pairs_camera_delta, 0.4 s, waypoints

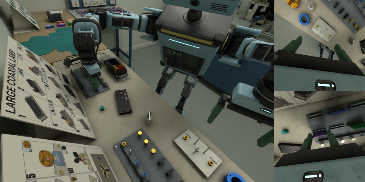R -213 -42 660, -6 70 71, -57 -60 55, 49. L 257 100 347, -5 71 70, -85 -40 34, 110. Base. Camera 1349, 6 -71 -70

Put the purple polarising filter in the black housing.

R: position x=+10 y=-55 z=-40 rotation rx=-0.5 ry=+4.3 rz=+4.3 grip=-10 | L: position x=+0 y=+0 z=+0 | base forward=+0 left=+0 turn_left=+0.0
